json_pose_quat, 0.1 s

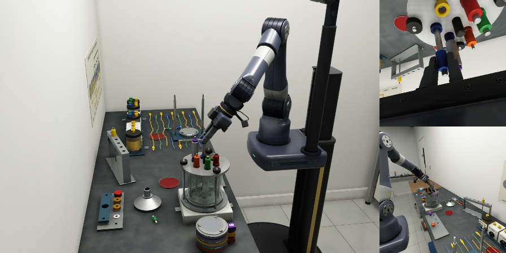R 451 308 1131, 60 0 -80, -1 100 0, 19. Base. Camera 673 1534 1713, -12 -91 -39, -99 13 0
{"arm": {"position": [0.451, 0.308, 1.131], "rotation": [0.316, -0.004, 0.949, 0.000], "gripper": 0.019}, "base": [0.000, 0.000, 0.000]}

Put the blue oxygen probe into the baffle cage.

{"arm": {"position": [0.450, 0.308, 1.097], "rotation": [0.315, -0.004, 0.949, 0.000], "gripper": 0.011}}
